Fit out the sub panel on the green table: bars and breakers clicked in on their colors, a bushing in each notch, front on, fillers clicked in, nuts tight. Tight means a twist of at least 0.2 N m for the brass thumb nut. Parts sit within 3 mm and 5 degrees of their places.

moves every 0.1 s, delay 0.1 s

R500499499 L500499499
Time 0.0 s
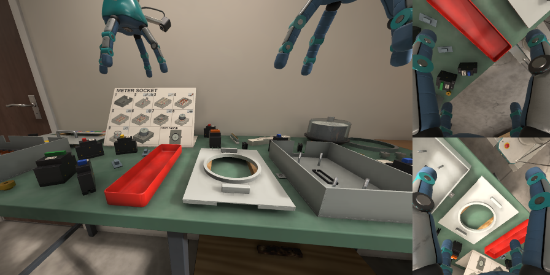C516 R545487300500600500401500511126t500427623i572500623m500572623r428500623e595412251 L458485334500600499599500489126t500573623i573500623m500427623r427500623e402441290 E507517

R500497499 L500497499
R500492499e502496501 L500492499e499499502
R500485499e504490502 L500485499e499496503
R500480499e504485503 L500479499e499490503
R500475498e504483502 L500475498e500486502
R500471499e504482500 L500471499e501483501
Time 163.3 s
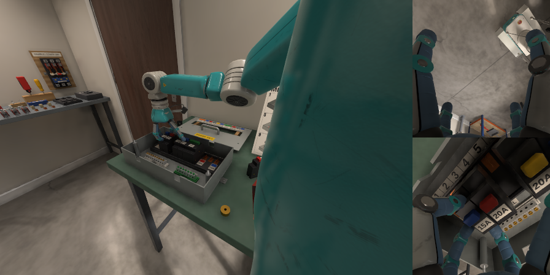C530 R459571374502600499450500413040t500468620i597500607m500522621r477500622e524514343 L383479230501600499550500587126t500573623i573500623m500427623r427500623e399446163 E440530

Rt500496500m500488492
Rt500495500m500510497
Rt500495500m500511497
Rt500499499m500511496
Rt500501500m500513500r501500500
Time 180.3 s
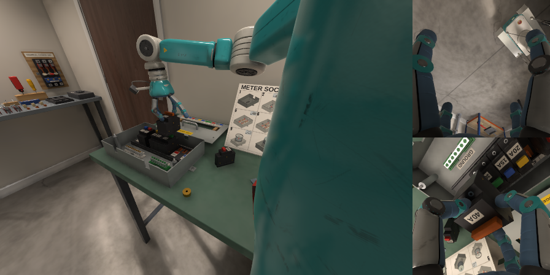C530 R465546371509599495549500587040t500475622i532500622m500529622r408500611e526496355 L383480230501600500550500587126t500573623i573500623m500427623r427500623e396447164 E440530

B558500500
B553500500
B548500500
B542500500
B535500500
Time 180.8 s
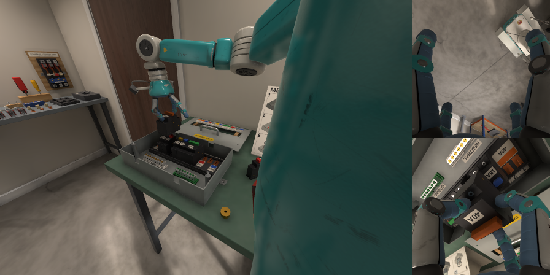C530 R465546371509599495549500587040t500475622i532500622m500529622r408500611e528496355 L383480230501600500550500587126t500573623i573500623m500427623r427500623e397447164 E440530

B528500500
B521500500
B513500500
hold
hold
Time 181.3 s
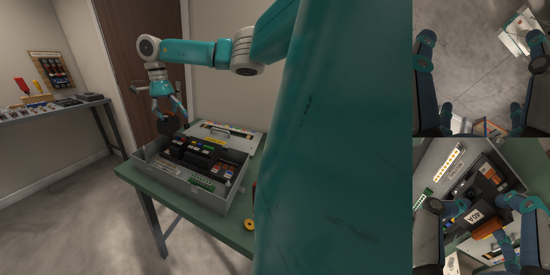C530 R465546371510599495549500587040t500475622i532500622m500529622r408500611e530496354 L383480230501600499550500587126t500573623i573500623m500427623r427500623e399447162 E440530

hold
hold
hold
hold
hold
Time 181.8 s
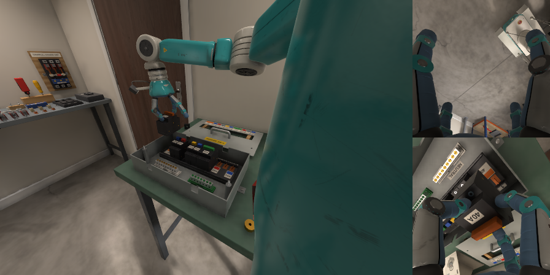C530 R465546371509599495549500587040t500475622i532500622m500529622r408500611e529496354 L383480230501600500550500587126t500573623i573500623m500427623r427500623e399447163 E440530

hold
hold
hold
R498509500501500499500
R496521499501500498500
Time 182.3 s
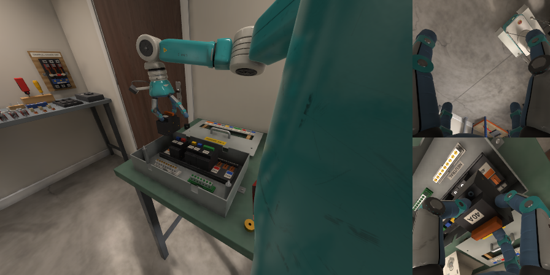C530 R464547371509599495550499587040t500475622i532500622m500529622r408500611e529496353 L383480230501600500550500587126t500573623i573500623m500427623r427500623e399447163 E440530

R497531499
R499534500
R501530499
R501521499
R501510499
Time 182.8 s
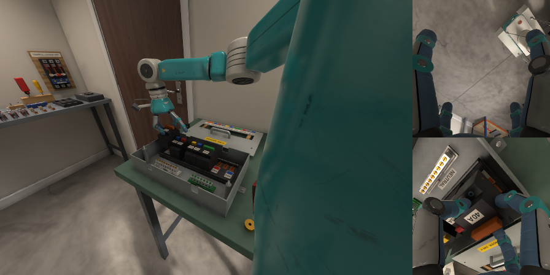C530 R463562371511599496549498587040t500475622i532500622m500529622r408500611e526502351 L383480230501600500550500587126t500573623i573500623m500427623r427500623e399447163 E440530

hold
hold
hold
hold
R502502499
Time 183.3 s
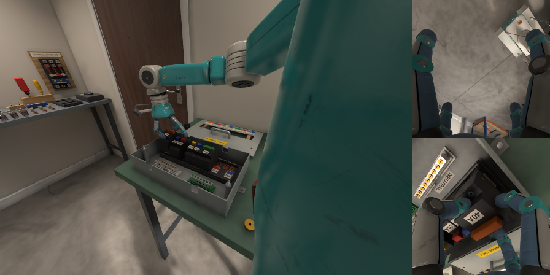C530 R463565371511599496549498587040t500475622i532500622m500529622r408500611e525503350 L383479230501600500550500587126t500573623i573500623m500427623r427500623e399447163 E440530

R502507498
R502509498
R501509499
R501509499
R501510499
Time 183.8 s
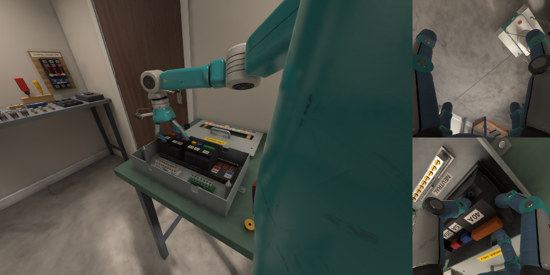C530 R464570370511599496549498587040t500475622i532500622m500529622r408500611e525505349 L383479230501600500550500587126t500573623i573500623m500427623r427500623e399447163 E440530

R501511500
R502515500500500499500
R502515500
R502514500
R502508501
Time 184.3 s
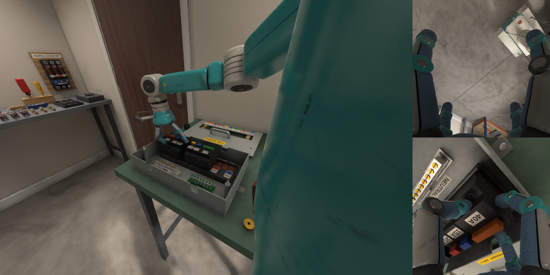C530 R463572371511599497549497587040t500477620i532500622m500530621r408500611e523506350 L383479230501600500550500587126t500573623i573500623m500427623r427500623e398447164 E440530

R502502501
R502497501
R502494501
R502493501
hold
